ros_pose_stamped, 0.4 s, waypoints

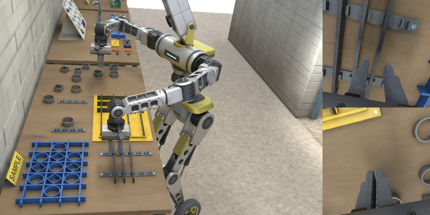R 325 -345 152, 0 0 -100, 87 -49 0, 4. L 599 269 65, 0 0 -100, 87 -49 0, 24. Base. Camera 1223 1248 975, -56 -65 -51, -79 61 10
right_pose: {position: {x: 0.3250, y: -0.3445, z: 0.1516}, orientation: {x: 0.864, y: 0.504, z: 0.001, w: 0.001}}
right_gripper: {position: 0.0037}
left_pose: {position: {x: 0.5990, y: 0.2686, z: 0.0652}, orientation: {x: -0.865, y: -0.503, z: 0.002, w: 0.000}}
left_gripper: {position: 0.0238}
base: {forward: 0.0000, left: 0.0000, turn_left: 0.000}

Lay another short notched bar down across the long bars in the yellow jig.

right_pose: {position: {x: 0.3252, y: -0.3445, z: 0.1516}, orientation: {x: 0.864, y: 0.504, z: 0.001, w: 0.000}}
right_gripper: {position: 0.0068}
left_pose: {position: {x: 0.6012, y: 0.2720, z: 0.0190}, orientation: {x: -0.865, y: -0.502, z: 0.001, w: 0.000}}
